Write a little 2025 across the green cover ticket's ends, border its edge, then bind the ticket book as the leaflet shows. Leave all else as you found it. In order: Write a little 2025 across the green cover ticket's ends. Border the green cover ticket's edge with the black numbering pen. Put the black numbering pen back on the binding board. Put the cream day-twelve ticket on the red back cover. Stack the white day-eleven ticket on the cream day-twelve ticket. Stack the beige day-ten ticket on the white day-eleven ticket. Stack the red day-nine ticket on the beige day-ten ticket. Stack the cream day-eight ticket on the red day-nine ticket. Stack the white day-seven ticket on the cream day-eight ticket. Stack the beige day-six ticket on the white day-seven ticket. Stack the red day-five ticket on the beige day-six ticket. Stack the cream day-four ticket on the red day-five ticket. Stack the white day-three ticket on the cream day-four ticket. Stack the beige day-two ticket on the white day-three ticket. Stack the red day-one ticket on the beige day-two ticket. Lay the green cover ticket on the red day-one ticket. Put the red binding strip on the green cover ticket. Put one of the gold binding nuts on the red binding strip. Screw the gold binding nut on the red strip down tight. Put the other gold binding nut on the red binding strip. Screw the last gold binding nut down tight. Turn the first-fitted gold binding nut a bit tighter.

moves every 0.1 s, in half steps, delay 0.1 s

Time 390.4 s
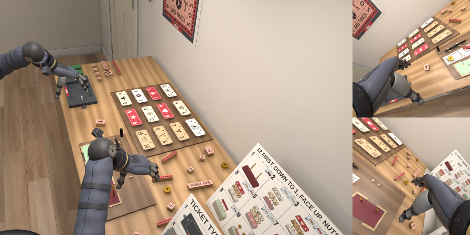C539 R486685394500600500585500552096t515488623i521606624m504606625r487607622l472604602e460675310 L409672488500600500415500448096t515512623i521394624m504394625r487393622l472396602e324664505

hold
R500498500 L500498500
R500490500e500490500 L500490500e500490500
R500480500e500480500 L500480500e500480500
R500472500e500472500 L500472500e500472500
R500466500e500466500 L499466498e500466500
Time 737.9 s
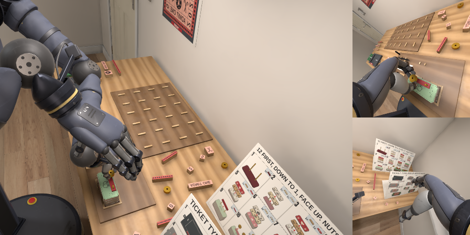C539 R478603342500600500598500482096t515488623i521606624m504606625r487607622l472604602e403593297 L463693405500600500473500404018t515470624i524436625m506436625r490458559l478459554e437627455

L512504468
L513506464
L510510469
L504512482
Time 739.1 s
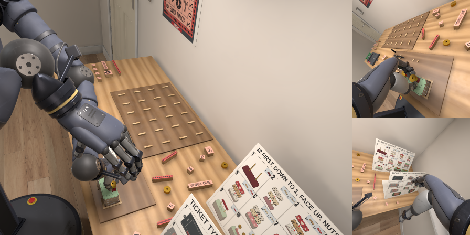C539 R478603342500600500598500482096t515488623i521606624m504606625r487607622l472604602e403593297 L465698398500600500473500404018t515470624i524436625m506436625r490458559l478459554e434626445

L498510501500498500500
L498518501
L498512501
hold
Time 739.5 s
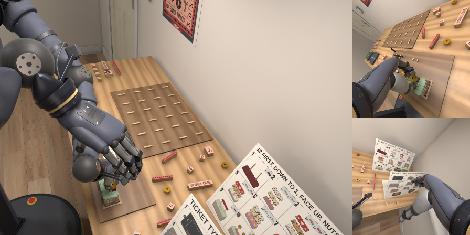C539 R478603342500600500598500482096t515488623i521606624m504606625r487607622l472604602e403593297 L465700398500600500474500403018t515470625i524436625m506436625r490458559l478459554e433627444

hold
L498502501498528501500
L500502500500558500500e522494543
L501500502499584498500t500497499i500503499r500500501l501500501
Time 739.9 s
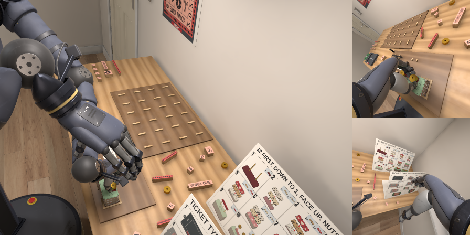C539 R478603342500600500598500482096t515488623i521606624m504606625r487607622l472604602e403593297 L465700398500600500460500408018t515469624i524435626m506437625r490458559l478459554e435627448

L503500501500602500500
L503500501500608500500e541468579
L501500502500608500500t500495499i499505499
L501500502500610500500t500493499m500502500r499500499l500500499e538452578
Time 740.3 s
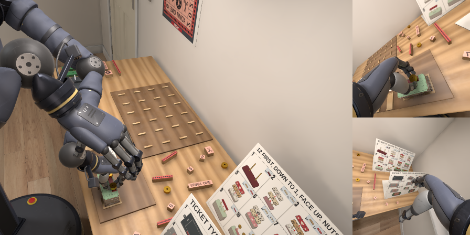C539 R478603342500600500598500482096t515488623i521606624m504606625r487607622l472604602e403593297 L466700398500600500408500461018t515469624i524436625m506437625r490458560l479459555e443621465

L501500502500610500500t500492498i499505499m500502499r499500498l500500498
L501500502499608503500t500493498r500499497e530442566
L502500499499608503500t500495499i499504499
L502500499498610501500t499497499i499503499m500501500r500499500e525432534
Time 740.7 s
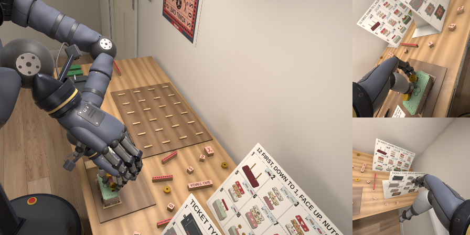C539 R478603342500600500598500482096t515488623i521606624m504606625r487607622l472604602e403593297 L466700398500600501409500542017t516468624i524436625m506436625r490458558l479459553e450609479

L500500500498610501500r500501501l500500501
L499500498500610500500t500497499r500501502
L501500497498608501500i499504499
L503498497498602501500t501496499i500504499m500503499
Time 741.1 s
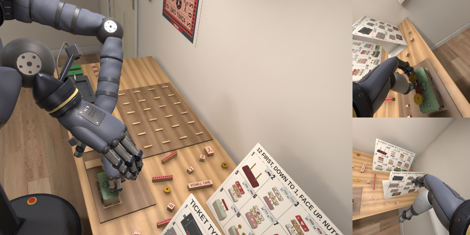C539 R478603342500600500598500482096t515488623i521606624m504606625r487607622l472604602e403593297 L466701398501600500470500595018t515469624i524436625m506436625r490458559l478459553e455592473

L501496497499594503500t501494499i500504499r500499499l500500499e500476428
L501496496501596502500t500492498m500503499r500499498e493520456
L499500498503604501500t498491498m500503499l500499498e485550465
L500500500500596500500t497492498r499499498e482560466
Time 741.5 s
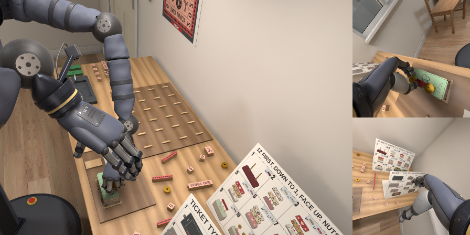C539 R478603342500600500598500482096t515488623i521606624m504606625r487607622l472604602e403593297 L466700398500600500544500590017t517470625i524438625m506437625r490458558l478459553e454593461

L502500499500578500500t497493498i500501500m500502499e479558465
L501500497502550499500t498495499m500502499r499500500l501500500
L499500498502520499500t498496499m500502499r500501501l501501501
L499500498500504500500i499501500r500501502l501501502
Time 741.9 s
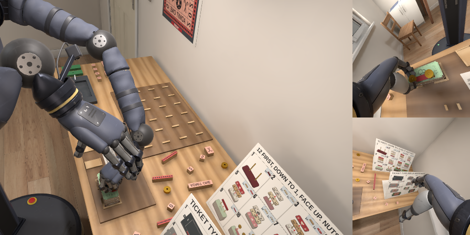C539 R478603342500600500598500482096t515488623i521606624m504606625r487607622l472604602e403593297 L466700398501600500582499558017t516469625i524438625m506436625r489457557l478459552e451601455

Lt498496499i499500500m500501500r500501502
Lt498497499
L501500497500496500500t499499500e500506506
L501500497500492500500t500501500i501500500m500500499r500500499l500500499e501508515
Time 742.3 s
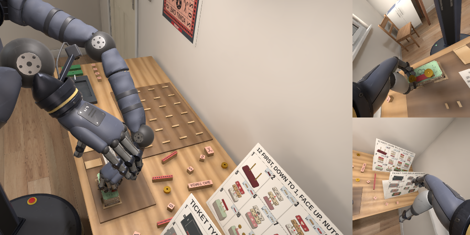C539 R478603342500600500598500482096t515488623i521606624m504606625r487607622l472604602e403593297 L466700398500600500582500558018t516470625i523437625m506436625r490458559l479460554e451602455

L499500498500476500500t500502500i501499500m500499500
L500500500500454500500t500503500i501497500m500497500
L500500500500428500500t500503500i500496500m500496500
L500500500498406501500t500505500i500495500m500495500r500500502l500500502
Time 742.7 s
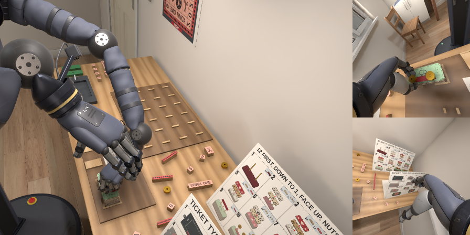C539 R478603342500600500598500482096t515488623i521606624m504606625r487607622l472604602e403593297 L466701398500600501564499577023t516472625i524436625m506434625r490458558l478460553e453599464

L501498502498394501500i499496500m500497500r500500503l501502503
L498498501500390500500r500500504l501502503
L497498499500390500500r500500503l501502503
L499498498497392499500t500500499i500499500l500500502e503480484
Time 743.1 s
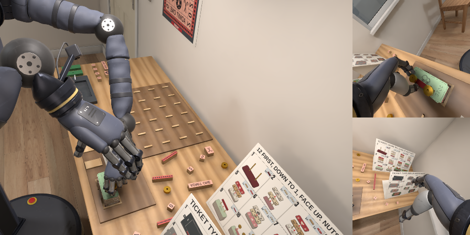C539 R478603342500600500598500482096t515488623i521606624m504606625r487607622l472604602e403593297 L466700398499600500490500599031t515477625i523431625m506430625r490459562l479461556e455589469

L503500501499392498500r500500502e496524514
L499504504502390499500r500500502l501500502e487570534
L498504507503390501500r500500502l501500502e476598528
L498502505503392501500e467604508
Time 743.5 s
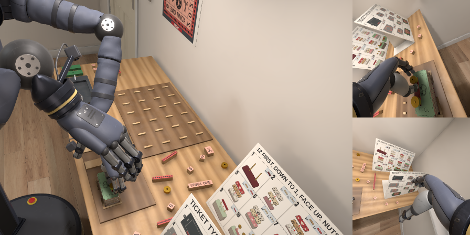C539 R478603342500600500598500482096t515488623i521606624m504606625r487607622l472604602e403593297 L466700398500600499420500560031t516476624i524430625m506430625r490459564l479462558e453601473

L499502503502392499500r500501501l500499501
L497502499502390499500r500501501
L497502497502390499500e466556429
L497502497500390500500
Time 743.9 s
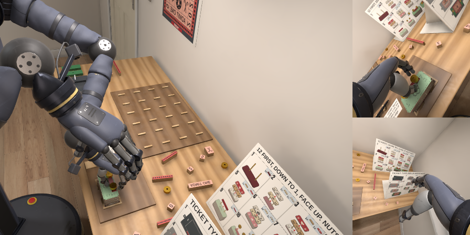C539 R478603342500600500598500482096t515488623i521606624m504606625r487607622l472604602e403593297 L466700399500600499402499482031t516477624i524430625m506430625r490459566l479461560e445617465

L499500498500390500500
L499500498500392500500
L497502499503404501500
L496502499503420501500
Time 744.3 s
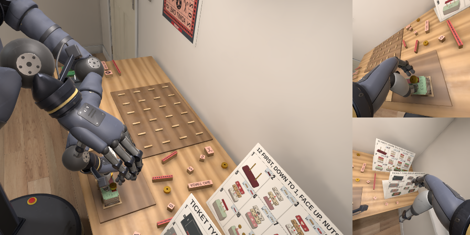C539 R478603342500600500598500482096t515488623i521606624m504606625r487607622l472604602e403593297 L466700398500600499446499416031t516477624i524430625m506430625r490459566l479461560e437625449

L497502499500448500500
L500500500500480500500
hold
hold
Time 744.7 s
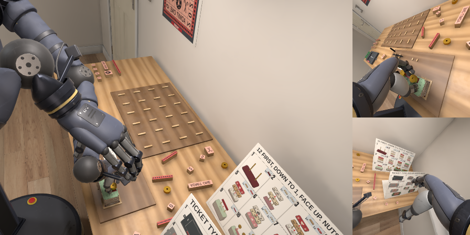C539 R478603342500600500598500482096t515488623i521606624m504606625r487607622l472604602e403593297 L466700398500600500475500403031t516477624i524430625m506430625r490459566l479461560e434626444

Lt499501500
L500500500500500500500t499497500i500505500m501504500
hold
Lm500504500
